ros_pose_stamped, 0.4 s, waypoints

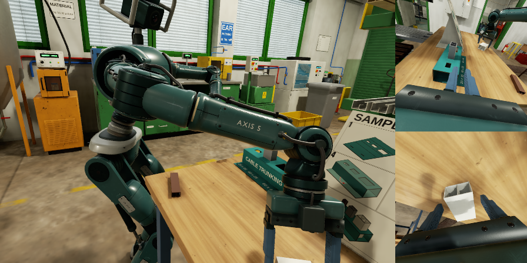R 478 -607 48, -2 -36 -93, 100 -7 1, 88. L 441 -86 107, 42 -88 -23, -90 -43 1, 16. Base. Camera 307 -878 371, -3 95 -32, 100 5 4
right_pose: {position: {x: 0.4782, y: -0.6067, z: 0.0478}, orientation: {x: 0.721, y: 0.669, z: -0.129, w: 0.127}}
right_gripper: {position: 0.0877}
left_pose: {position: {x: 0.4410, y: -0.0855, z: 0.1071}, orientation: {x: 0.666, y: -0.417, z: 0.523, w: 0.332}}
left_gripper: {position: 0.0159}
base: {forward: 0.0000, left: 0.0000, turn_left: 0.000}

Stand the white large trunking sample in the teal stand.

right_pose: {position: {x: 0.4767, y: -0.6120, z: 0.0266}, orientation: {x: 0.721, y: 0.669, z: -0.127, w: 0.128}}
left_pose: {position: {x: 0.4410, y: -0.0857, z: 0.1070}, orientation: {x: 0.665, y: -0.416, z: 0.523, w: 0.332}}
base: {forward: -0.0001, left: -0.0001, turn_left: 0.000}
